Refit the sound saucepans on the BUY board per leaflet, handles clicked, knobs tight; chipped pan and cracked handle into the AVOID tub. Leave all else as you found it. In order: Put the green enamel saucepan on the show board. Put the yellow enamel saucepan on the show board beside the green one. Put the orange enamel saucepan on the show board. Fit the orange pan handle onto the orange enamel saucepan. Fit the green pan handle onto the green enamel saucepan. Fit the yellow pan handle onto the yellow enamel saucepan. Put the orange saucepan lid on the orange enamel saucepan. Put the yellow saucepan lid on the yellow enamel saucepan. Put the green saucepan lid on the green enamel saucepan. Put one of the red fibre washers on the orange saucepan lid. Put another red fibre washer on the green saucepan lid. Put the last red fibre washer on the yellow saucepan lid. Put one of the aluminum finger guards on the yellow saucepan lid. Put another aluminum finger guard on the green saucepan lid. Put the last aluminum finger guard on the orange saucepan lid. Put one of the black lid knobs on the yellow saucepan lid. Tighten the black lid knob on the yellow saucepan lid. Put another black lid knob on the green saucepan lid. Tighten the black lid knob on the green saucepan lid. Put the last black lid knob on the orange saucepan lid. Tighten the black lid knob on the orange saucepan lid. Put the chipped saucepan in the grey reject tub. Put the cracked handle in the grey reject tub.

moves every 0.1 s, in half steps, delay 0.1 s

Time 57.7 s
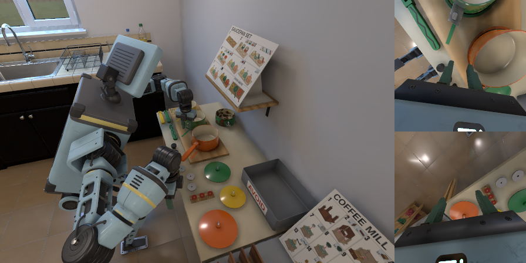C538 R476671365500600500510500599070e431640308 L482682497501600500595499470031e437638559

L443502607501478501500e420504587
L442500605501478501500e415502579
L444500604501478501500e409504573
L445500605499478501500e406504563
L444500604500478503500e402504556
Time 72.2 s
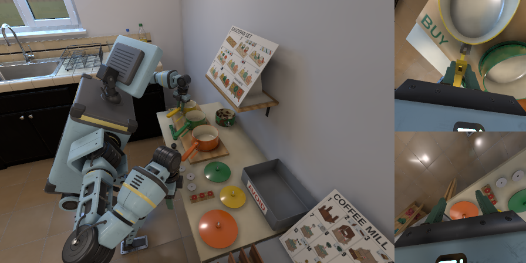C538 R476671365500600500510500599070e431640308 L470687554482598499583515447022e408640583

L508504512499498499500
L516508523499496499500
L517510525500494500500
L515510522500494500500
L508512514
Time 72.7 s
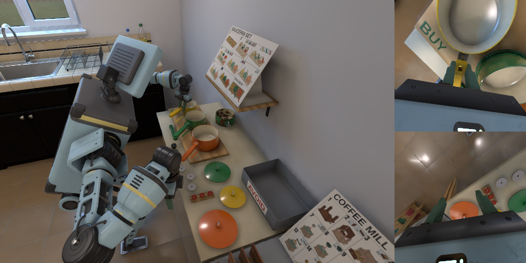C538 R476671365500600500510500599070e431640308 L473689559483598498585514450022e409641583

L503512506
L499508499
L496504498
L494502500
L493502498500500497500
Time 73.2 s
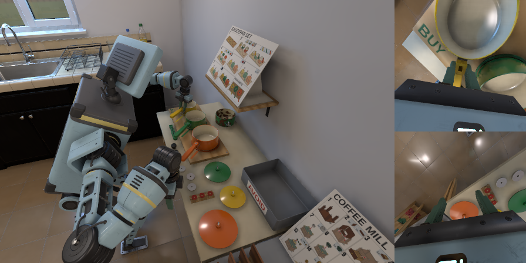C538 R476671365500600500510500599070e431640308 L473691560483599498586513450022e408642583

L496504498502500482500
L500504500503500468500
L501500501502500476500
L501500501500500492500
hold
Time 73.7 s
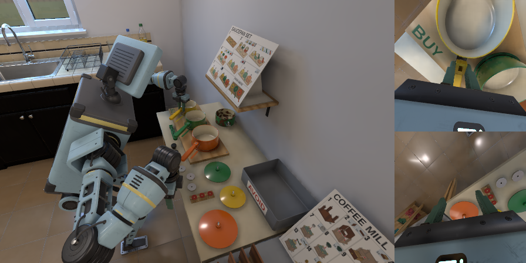C538 R476671365500600500510500599070e431640308 L473692559500600499587500450022e401643587

hold
L501512501
L503522500
L504528502
L504526502501500499500
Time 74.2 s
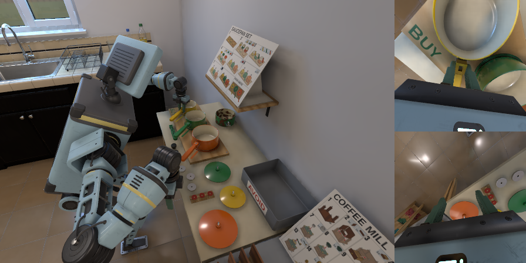C538 R476671365500600500510500599070e431640308 L473696560500600500587500450022e401645586

L501516501
hold
hold
E492501
E469502
E436504
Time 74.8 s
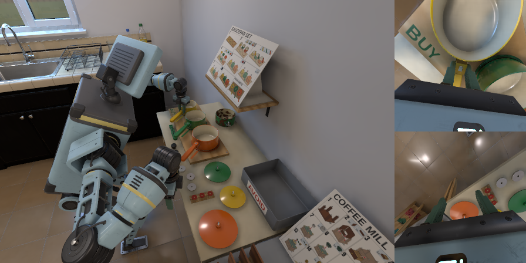C538 R476671365500600500510500599070e431640308 L473696559501600500587500450022e401645586

E403506
E382507
E376507
E388507
E415505
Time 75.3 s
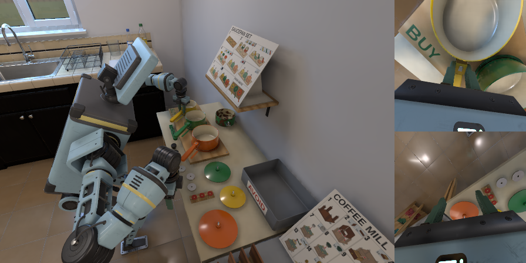C538 R476671365500600500510500599070e431640308 L473696559501600500587500450022e401645586

hold
hold
hold
hold
hold
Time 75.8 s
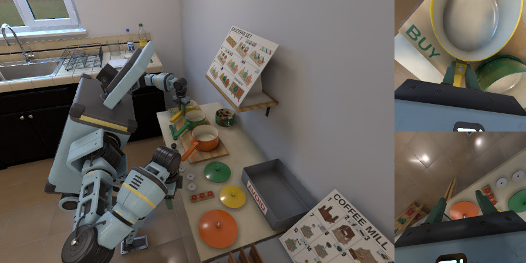C538 R476671365500600500510500599070e431640308 L473696559501600500587500450022e401645586

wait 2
R524510497500502500472 L502510502
R552522489500504500500 L502506502500502500512e500494500
R579536482500504500500
R599546479500506500500 L500502500500500500500
R609550475500508500500 L496480500
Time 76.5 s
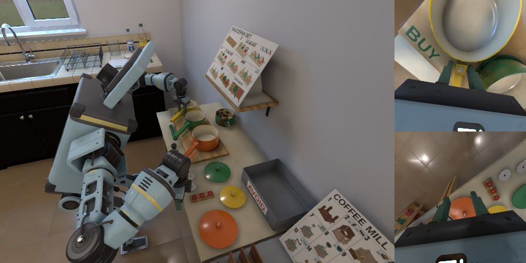C538 R489676362500600500513500599042e437638310 L473697560500600500586500450034e401644586

R611550473498508498500 L488458502500500500536
R609548473498506498500 L456452505
R603546475500506498500 L420454508
R573544482 L398460511
R540538491498502498500 L392462513
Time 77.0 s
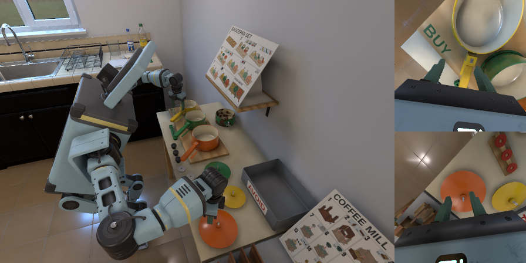C538 R519691355499600500520500598042e452637317 L458685561501600501587500450070e387640591

R518522497498502498500 L390462513498500502500
L390462511
L390464511
R500500500 L390464511
L394464511
